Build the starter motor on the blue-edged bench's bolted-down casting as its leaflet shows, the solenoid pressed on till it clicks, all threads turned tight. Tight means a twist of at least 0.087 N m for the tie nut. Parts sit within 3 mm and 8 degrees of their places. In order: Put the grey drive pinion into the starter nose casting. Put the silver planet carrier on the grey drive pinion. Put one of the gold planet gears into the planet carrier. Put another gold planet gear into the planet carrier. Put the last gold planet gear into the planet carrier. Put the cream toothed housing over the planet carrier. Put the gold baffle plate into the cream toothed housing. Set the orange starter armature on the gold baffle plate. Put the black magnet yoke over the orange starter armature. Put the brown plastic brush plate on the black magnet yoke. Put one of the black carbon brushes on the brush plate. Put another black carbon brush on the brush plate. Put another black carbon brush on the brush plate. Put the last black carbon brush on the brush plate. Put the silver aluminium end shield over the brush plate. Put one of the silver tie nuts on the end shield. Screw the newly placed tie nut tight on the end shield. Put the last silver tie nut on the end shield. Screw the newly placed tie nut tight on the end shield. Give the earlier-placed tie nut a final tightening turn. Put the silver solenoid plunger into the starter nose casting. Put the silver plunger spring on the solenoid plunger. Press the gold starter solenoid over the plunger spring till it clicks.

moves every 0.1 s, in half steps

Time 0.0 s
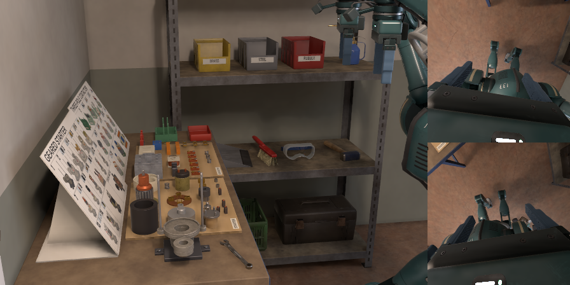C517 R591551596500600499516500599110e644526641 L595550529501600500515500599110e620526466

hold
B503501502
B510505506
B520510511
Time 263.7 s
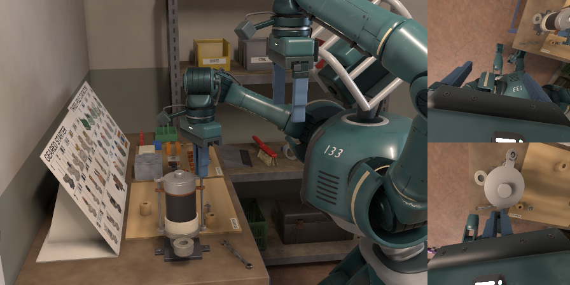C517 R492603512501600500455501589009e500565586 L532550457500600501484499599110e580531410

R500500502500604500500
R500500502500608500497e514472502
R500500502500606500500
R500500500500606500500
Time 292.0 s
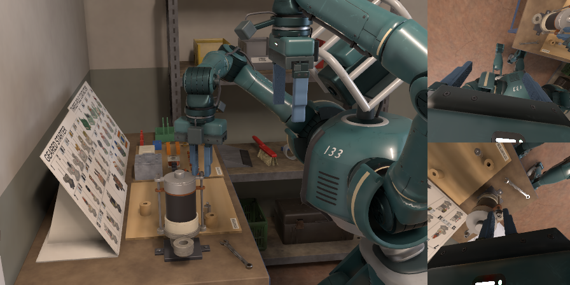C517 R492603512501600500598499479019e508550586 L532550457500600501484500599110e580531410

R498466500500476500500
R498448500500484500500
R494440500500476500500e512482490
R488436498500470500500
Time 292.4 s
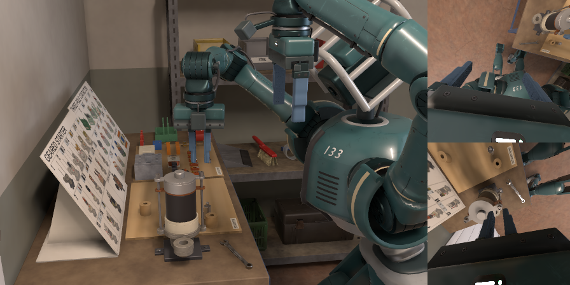C517 R491593512501600500600499499019e509549585 L532550457500600501484499599110e580531410

R482438496500468500500
R472446496500466500500
R464456496500466500500
R458464496500466500500
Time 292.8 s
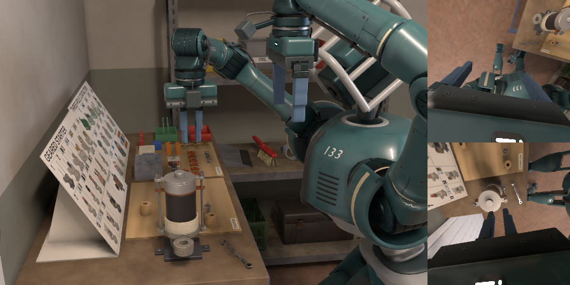C517 R486581512501600500597499523019e509547580 L532550457500600501484499599110e580531411

R452472494502464500500e498494468
R448484494502464500500e502490466
R446496494500466502500e496500468
R450514494500466502500
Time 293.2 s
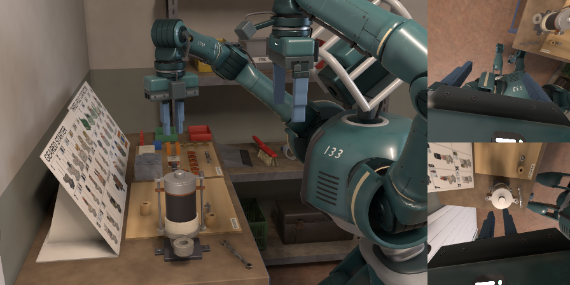C517 R475578510501600500588499547019e509547573 L532550457500600501484500599110e580531410

R458532494500464500500
R470546496500464500500
R478556498500466502500
R486562498500466502500
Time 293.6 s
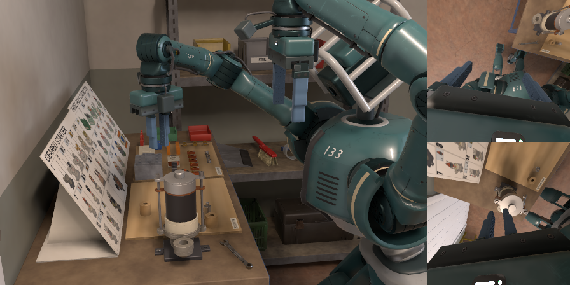C517 R468587509500600500573500568019e504553572 L532550457500600501484499599110e580531411

R490564498500468500500
R496560500500476500500
R498554500500484500500
R500542500
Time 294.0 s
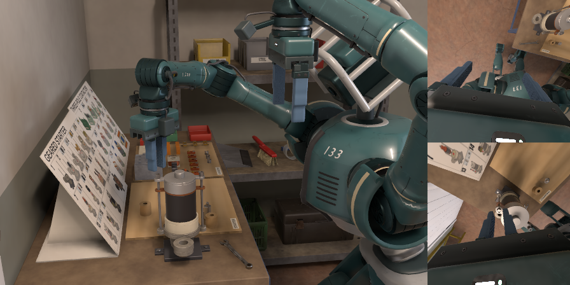C517 R467599509500600500559500581019e501559575 L532550457500600501484499599110e580531411

R500528500
R500512500
R500504500
hold
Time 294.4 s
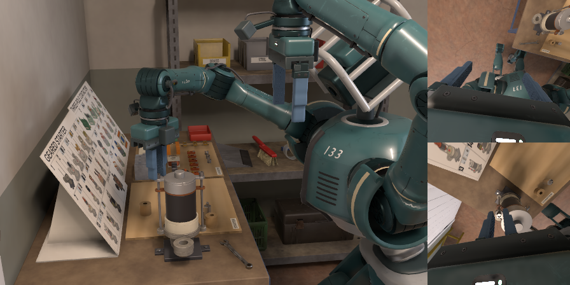C517 R467603509500600500558500581019e500560576 L532550457500600501484499599110e580531411

hold
R500500500500516500481e506490502
R500500500500534500500
R500500500498554502500
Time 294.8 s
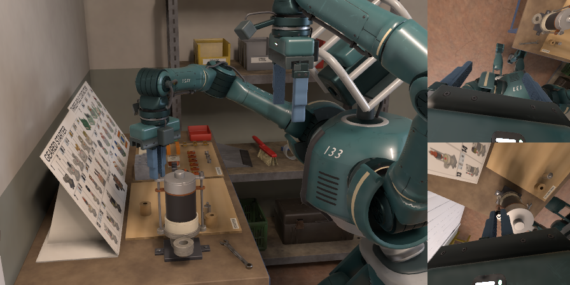C517 R467603509500600500571500571010e501559576 L532550457500600501484500599110e580531411

R500500498498570502500
R500500498498578500500
R498500498498574500500
R498500498498552500500
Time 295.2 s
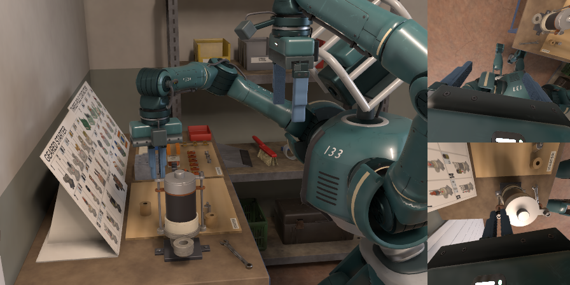C517 R467603510500600500597500526009e502557576 L532550457500600501484500599110e580531411

R498500498500530502500
R498500496500516502500
R498500496498512502500
R496500496498512502500
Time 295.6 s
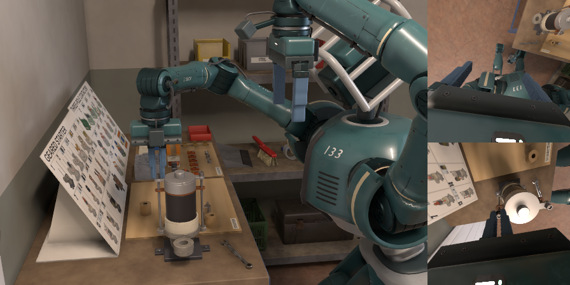C517 R467603510500600500599500514009e502557576 L532550457500600501484500599110e580531411

R496500496498514500500
R496500496500514500500
R496500496500512502500
R496500496498512502500
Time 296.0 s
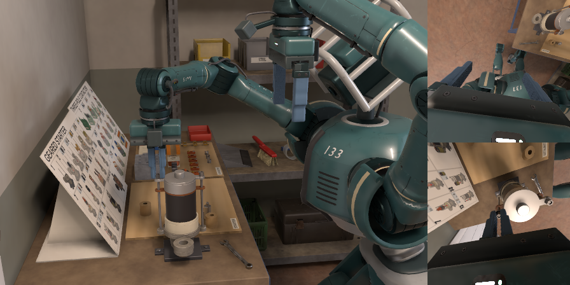C517 R467603510501600501600499504009e503556575 L532550457500600501484500599110e580531411

R496500496498512502500
R496500496498514502500
R496500496498514502500e506490500
R496500496498512502500
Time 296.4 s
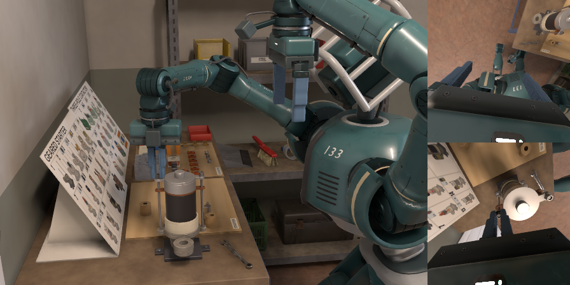C517 R467603510501600500600499495009e503555575 L532550457500600501484500599110e580531411

R496500496498512502500
R496500496498512502500
R496500496500512502500
R500500500500498500500
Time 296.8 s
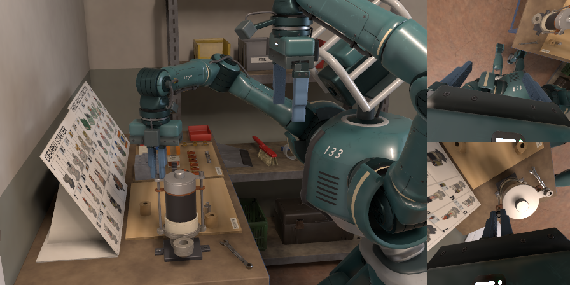C517 R467603510501600501599499487009e503555575 L532550457500600501484500599110e580531411

hold
hold
R500500498500498500500
hold
R500500500500504500500
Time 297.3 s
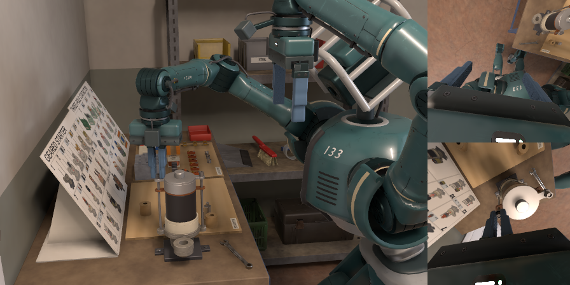C517 R467603510501600500600499490009e503555575 L532550457500600501484500599110e580531411

R500500500500518500500
R500500500500532500500
R500500500500538500500
R498500500500534500500
